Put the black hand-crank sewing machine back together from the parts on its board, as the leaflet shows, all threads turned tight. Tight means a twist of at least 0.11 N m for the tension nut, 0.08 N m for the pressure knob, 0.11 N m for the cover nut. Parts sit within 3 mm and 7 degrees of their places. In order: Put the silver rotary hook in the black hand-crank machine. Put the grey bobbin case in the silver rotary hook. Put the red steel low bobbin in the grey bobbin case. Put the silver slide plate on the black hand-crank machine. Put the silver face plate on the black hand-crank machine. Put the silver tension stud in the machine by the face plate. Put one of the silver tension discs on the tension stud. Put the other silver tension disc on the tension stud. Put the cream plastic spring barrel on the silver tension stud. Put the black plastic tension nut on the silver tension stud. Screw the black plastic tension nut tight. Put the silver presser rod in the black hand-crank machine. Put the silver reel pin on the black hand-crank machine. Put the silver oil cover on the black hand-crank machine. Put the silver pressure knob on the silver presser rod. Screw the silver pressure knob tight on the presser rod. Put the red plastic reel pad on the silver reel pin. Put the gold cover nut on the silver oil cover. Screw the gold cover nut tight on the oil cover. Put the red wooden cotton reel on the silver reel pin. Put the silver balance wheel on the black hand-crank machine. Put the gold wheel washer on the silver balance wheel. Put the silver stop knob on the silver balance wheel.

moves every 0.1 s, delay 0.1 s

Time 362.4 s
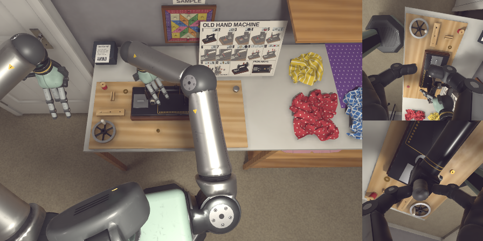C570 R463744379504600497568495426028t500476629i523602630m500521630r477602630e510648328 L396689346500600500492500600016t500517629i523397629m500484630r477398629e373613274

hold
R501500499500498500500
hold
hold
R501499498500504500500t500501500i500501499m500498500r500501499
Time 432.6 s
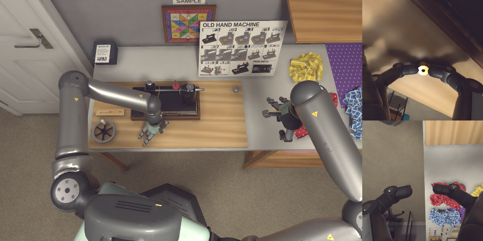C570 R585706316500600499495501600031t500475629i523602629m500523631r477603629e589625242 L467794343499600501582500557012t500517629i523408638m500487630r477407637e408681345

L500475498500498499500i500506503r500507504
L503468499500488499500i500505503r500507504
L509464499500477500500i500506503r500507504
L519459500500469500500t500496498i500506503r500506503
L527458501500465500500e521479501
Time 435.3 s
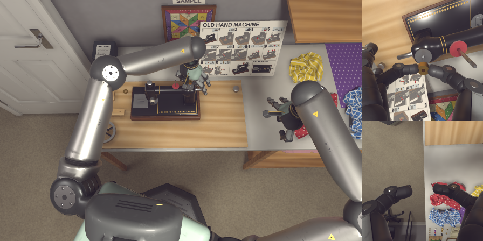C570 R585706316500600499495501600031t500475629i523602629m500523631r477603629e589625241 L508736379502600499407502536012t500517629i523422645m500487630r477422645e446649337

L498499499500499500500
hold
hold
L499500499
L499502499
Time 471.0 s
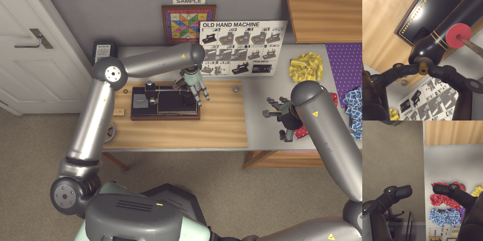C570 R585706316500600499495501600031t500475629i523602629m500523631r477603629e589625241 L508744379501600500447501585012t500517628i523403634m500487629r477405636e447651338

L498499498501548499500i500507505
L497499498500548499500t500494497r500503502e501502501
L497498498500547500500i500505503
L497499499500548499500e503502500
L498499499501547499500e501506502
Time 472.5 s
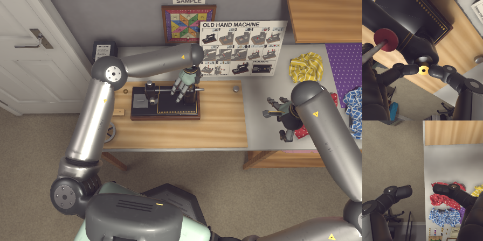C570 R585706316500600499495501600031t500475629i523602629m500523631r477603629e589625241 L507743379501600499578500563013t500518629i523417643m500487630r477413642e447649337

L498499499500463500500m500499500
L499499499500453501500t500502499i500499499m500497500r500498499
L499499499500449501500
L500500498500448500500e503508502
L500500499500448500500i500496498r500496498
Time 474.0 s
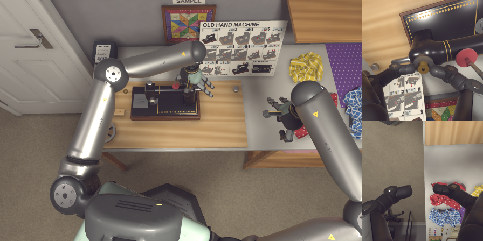C570 R585706316500600499495501600031t500475629i523602629m500523631r477603629e589625241 L508743379501600500405501531020t500520629i523398629m500482630r477404635e446655339

L499500498500507500500t500495500m500505500
L499500499500511499500t500495500
L499499499500514499500t500501500m500505501
L499499498500521500500t500500499m500501499
L499500498500530500500t500497498i500502502m500505497r500499499
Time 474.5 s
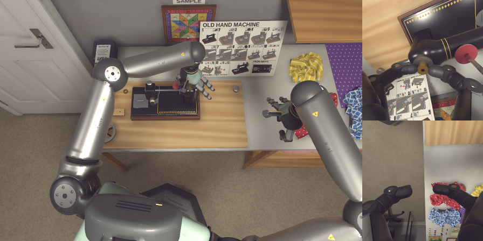C570 R585706316500600499495501600031t500475629i523602629m500523631r477603629e589625241 L508743379501600500410501544015t500517630i523398629m500485631r477400631e446654339

L498500498500539500500t500494496i500506505m500508494r500503503
L498499498501545499500t500493496m500509495r500506505
L498499498501547499500t500493497i500506505m500509496r500508506
L498498499500547499500i500506505m500508497r500507505e503499499
L498498499500547500500i500506505r500505504
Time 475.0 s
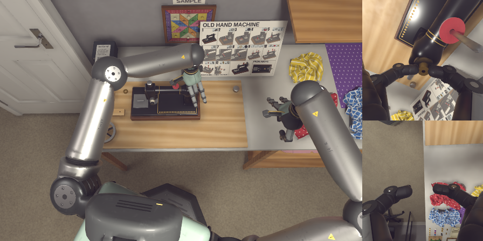C570 R585706316500600499495501600031t500475629i523602629m500523631r477603629e589625241 L508744379501600500463500593012t500517628i523403634m500487629r477405636e447650337

L498499499501547500500i500506504m500508496r500506504e503502500
L498499498501548499500i500504503e501504501
L498499498500548499500e501504501
L497499499500548499500i500503502r500502501e503502500
L498499499501544500500i500501501r500502501
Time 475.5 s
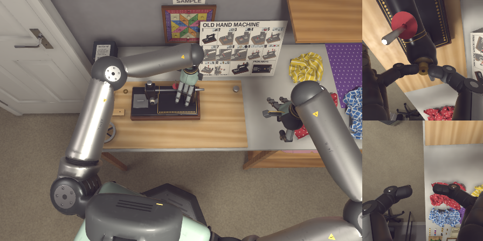C570 R585706316500600499495501600031t500475629i523602629m500523631r477603629e589624241 L507744379501600499557500583012t500517629i523410640m500487630r477413641e446650337

L498499498501529500500
Lr500502501
hold
hold
L498499498500496500500t500497498m500504498
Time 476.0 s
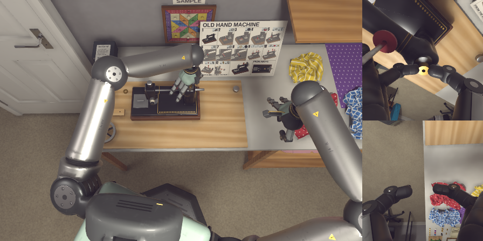C570 R585706316500600499495501600031t500475629i523602629m500523631r477603629e589625241 L507744379501600500581500559012t500517629i523412641m500488630r477416642e447649336

L498499498500492500500t500499500m500501500r500499500
L498499498500484500500t500501500m500499500
L498499498500475500500
L499499498500463500500t500501499m500499499r500500499
L499500499500453500500m500499499r500498499
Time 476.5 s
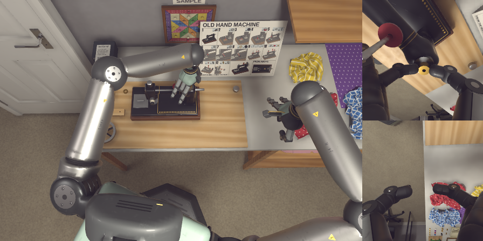C570 R585706316500600499495501600031t500475629i523602629m500523631r477603629e589625241 L507743379501600500566500575015t500519630i523412641m500486630r477414642e446650337

L499500499500449500500t500502499m500497500
L499499499499448501500r500497498e504508501
L499499499499448501500r500497498
L500499499500449501500t500500501i500495497r500493495e505505500
L500500499500449500500t500499500i500491493m500499500e505501499
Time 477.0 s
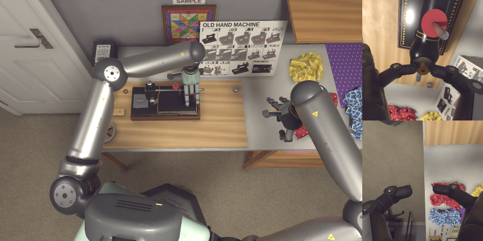C570 R585706316500600499495501600031t500475629i523602629m500523631r477603629e589625241 L508743379501600500478501598020t500521629i523412641m500484630r477415643e446655339

L500498500500449500500i500493495r500486489e505501499
L499499499500448500500i500492494m500499501e505502500
L499500499500452500500i500492494r500490492e505502500
L499499500500470500500r500494495
Li500496496
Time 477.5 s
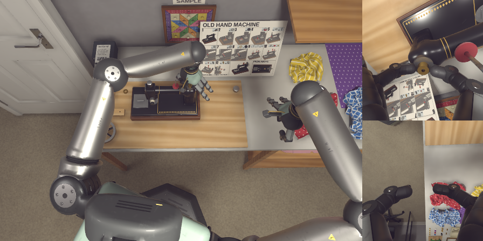C570 R585706316500600499495501600031t500475629i523602629m500523631r477603629e589624241 L508744379501600500408501540020t500520629i523402633m500482631r477406637e446655339

L499499499i500496497
L499500499500500500500
hold
hold
L498498499500504500500t500498500m500502500r500491493
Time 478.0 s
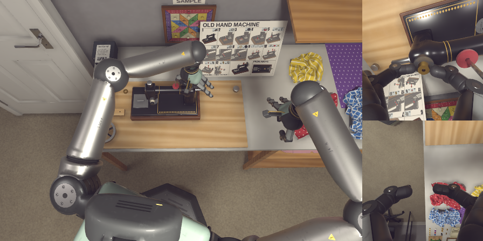C570 R585706316500600499495501600031t500475629i523602629m500523631r477603629e589625241 L508744379501600500405501530020t500520629i523398630m500482631r477406636e446656339

L498498499500507500500t500495500m500505500
L499499498500510499500m500505500
L499499498500514499500t500496500m500505500
L499499498500521500500t500500499m500502499
L499500498500530500500t500498498i500503503m500505496r500499499e507493495
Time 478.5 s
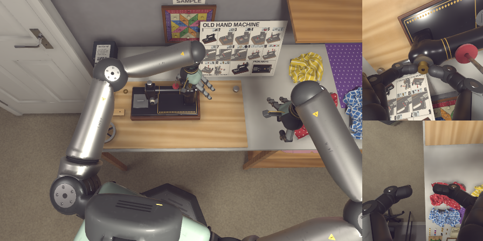C570 R585706316500600499495501600031t500475629i523602629m500523631r477603629e589625241 L508743379501600500411501545014t500517629i523397629m500486631r477400631e446655339

L499500498500539500500t500496497i500506505m500509494r500503503
L498499498501544500500t500494497i500506505m500510495r500506505
L497499498501547499500t500494497i500506505r500508506e502495498
L497499498500548499500i500506505r500507505e501500500
L497499499500548499500t500493497i500506505r500506504
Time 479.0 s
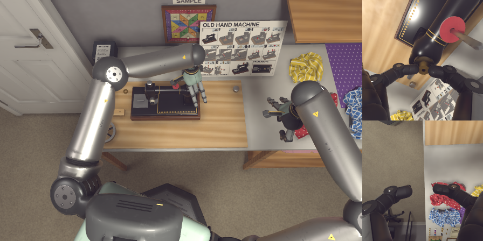C570 R585706316500600499495501600031t500475629i523602629m500523631r477603629e589625241 L508744379501600500462500593012t500517628i523403634m500487630r477404635e447650337

L497499499501548499500i500507505r500506504e502501500
L497499499501548500500r500507504e501505501
L497499499500547500500
L497499499500548499500i500502501r500504502e502503501
L497499499501545499500i500502501r500505502e500505502
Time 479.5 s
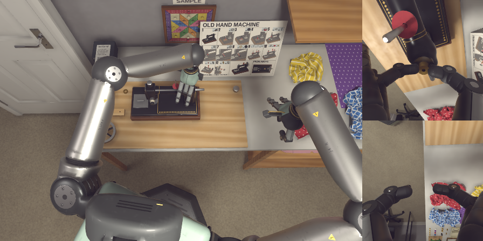C570 R585706316500600499495501600031t500475629i523602629m500523631r477603629e589625241 L508744379501600500549500587012t500517628i523411640m500487630r477415642e447649337

L497499499501528500500
L497499499500510500500t500494497i500503502r500505502
hold
hold
L497499499500496500500t500495498m500507497
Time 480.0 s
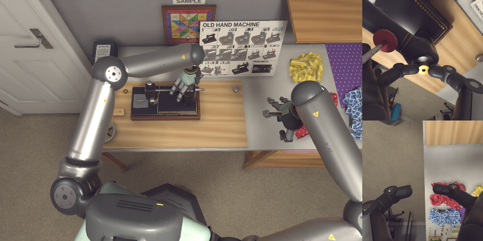C570 R585706316500600499495501600031t500475629i523602629m500523631r477603629e589625241 L507744379501600500581500558012t500517629i523414642m500488630r477421644e447650337

L498499499500491500500t500498499i500499500m500502499
L498499499500483500500t500501500m500499500r500499500
L498499499500475500500
L498499499500463500500t500501500i500498499m500499500
L499499499500453500500t500501500m500499500
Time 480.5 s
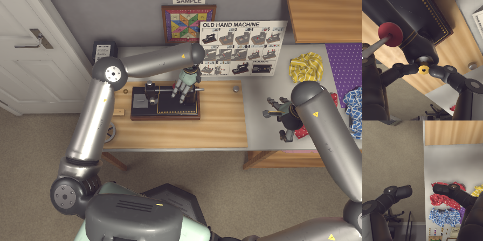C570 R585706316500600499495501600031t500475629i523602629m500523631r477603629e589625241 L507743379501600500565500576015t500519629i523415643m500486631r477420644e446652338

L499500498500449500500t500503500m500497500e502511504
L500499498500449500500t500503499i500500499e504505501
L500499499500448501500i500501500m500498499e505502499
L500499499499448501500t500499500i500493495m500498500r500489494e506503499
L500499499499448500500i500488492r500486492e505502499
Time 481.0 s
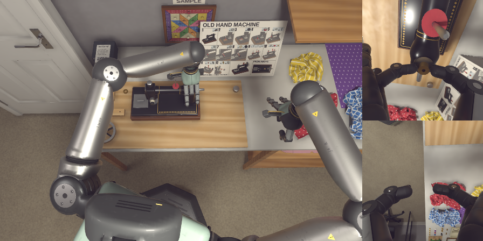C570 R585706316500600499495501600031t500475629i523602629m500523631r477603629e589624241 L508743379501600500470500595021t500522628i523414641m500483630r477420644e446655339

L500500499500448500500i500488491r500483489e505499498
L499499500500448500500i500491493r500488492
L499499500500452500500r500491493e505503500
L498500499499470500500r500495495
L499498499i500497497
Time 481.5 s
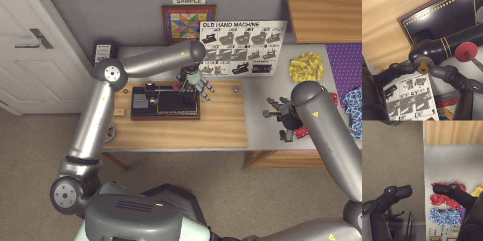C570 R585706316500600499495501600031t500475629i523602629m500523631r477603629e589625241 L508744379501600500408501539020t500520629i523401633m500482631r477401632e446655339

L499499499500498500500i500498498r500497497
L499499499i500498498r500498498
Li500496497
L499499499500501500500t500498500i500497497m500502500r500496497
L499500499500504500500t500495500i500498498m500505500
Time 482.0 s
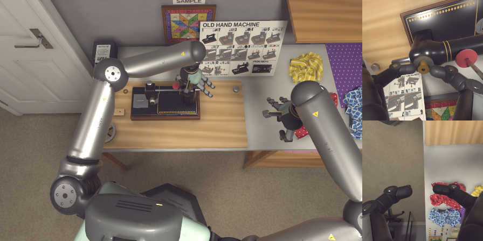C570 R585706316500600499495501600031t500475629i523602629m500523631r477603629e589625241 L508743379501600500405501530020t500520629i523400631m500482631r477402633e446655339

L499500499500507500500
L499500498500510500500t500501500m500505500
L499499498500514500500t500500499m500502499
L499500498500522500500t500497498i500503503m500505497r500503502
L498500499501530499500t500494497i500506505m500509495r500506505
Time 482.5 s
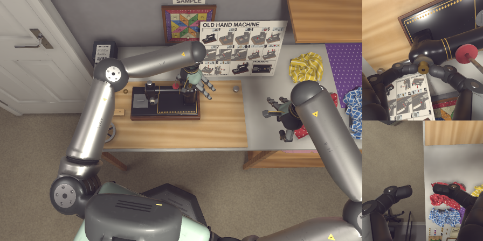C570 R585706316500600499495501600031t500475629i523602629m500523631r477603629e589625241 L508743379501600499413501549015t500519629i523398629m500486631r477398629e447654338

L498499498501538499500m500508495r500506505e503490496
L498498498500544499500i500506505r500506505
L498498498500547500500t500495498i500506505r500506505e505497497
L497499499501548500500t500493497i500507505m500509496r500507505e502503500
L497499499501548499500r500507504
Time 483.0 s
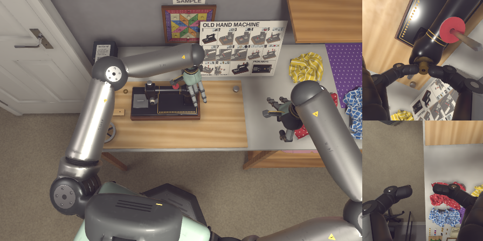C570 R585706316500600499495501600031t500475629i523602629m500523631r477603629e589625241 L508744379501600500462501593012t500517628i523405635m500488630r477405636e447650337

L497499499500547499500i500504503r500505503e502501500
L498499498500547500500i500505503r500506504e503505501
L498499499501547500500r500507504
L497499499501548499500i500502501r500505503e502501500
L497499499500544499500i500502501r500502501e501504501
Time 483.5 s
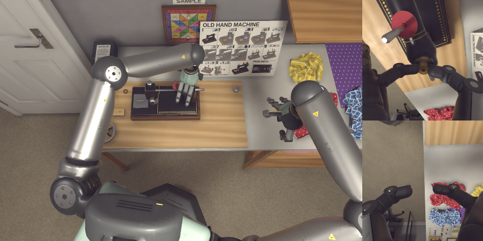C570 R585706316500600499495501600031t500475629i523602629m500523631r477603629e589624241 L508744379501600500549500587012t500517629i523414641m500488630r477415642e447650337

L497499499500528500500i500503501r500502501
hold
Li500503502
L498499499500500499500i500504502
hold
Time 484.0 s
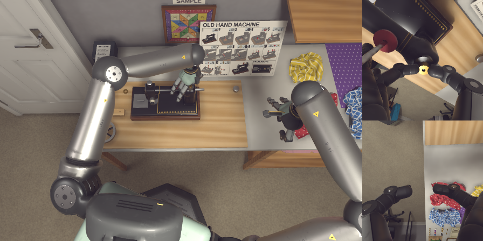C570 R585706316500600499495501600031t500475629i523602629m500523631r477603629e589625241 L507744379500600500581500559011t500517629i523417643m500488630r477419644e447650337

Li500501500r500501500
L498499499500499500500t500495498i500500499m500507497
L498499498500496500500t500498499i500499500m500502499
L498499498500491500500t500501500i500499500m500499500r500499500
L498499499500484500500
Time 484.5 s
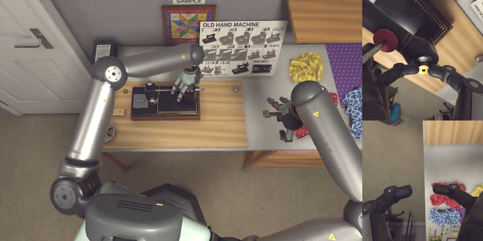C570 R585706316500600499495501600031t500475629i523602629m500523631r477603629e589625241 L507743379501600500580500560012t500517629i523420644m500488630r477420644e447650337

L498499499500475500500t500501500
L498500499500463500500m500499500
L499500499500453500500t500503499m500497499
L499499498500449501500
L500499499500448501500e505508501
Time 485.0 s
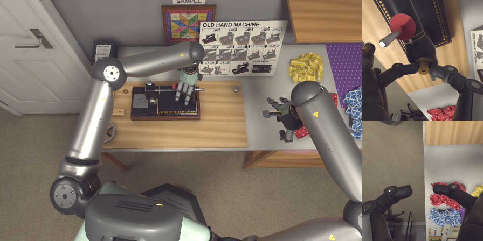C570 R585706316500600499495501600031t500475629i523602629m500523631r477603629e589625241 L507744379501600500536500593017t500520629i523419644m500485631r477419644e445654339

L500500499500449500500t500501500i500491495m500498500r500491495e506501499
L500499499499449500500t500499501i500487492m500498501r500488493e505499498
L500498499499448500500i500484489r500489493e505501499
L499499499500448500500t500498500i500487490r500493495e505502500
L499500499500447501500i500491493r500496497e505505500
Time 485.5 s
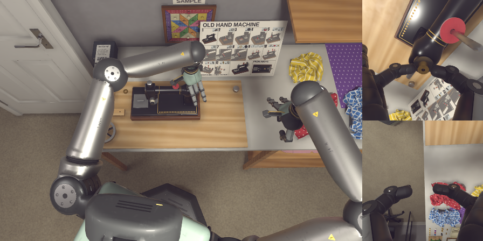C570 R585706316500600499495501600031t500475629i523602629m500523631r477603629e589625241 L508743379501600500444501583021t500521629i523408637m500482630r477408638e446655339

L499500500499452500500i500494495r500490491e506502499
L500499500500469500500
hold
L498499498500499500500
hold
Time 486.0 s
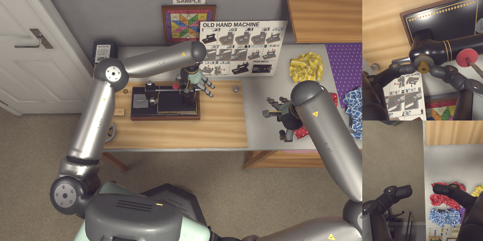C570 R585706316500600499495501600031t500475629i523602629m500523631r477603629e589625241 L508743379501600500405501530020t500520629i523398630m500482631r477402634e446655339

hold
hold
L499500499500503500500t500497500m500504500
L499500499500507500500t500495500m500505500
L499499499500511500500m500505500
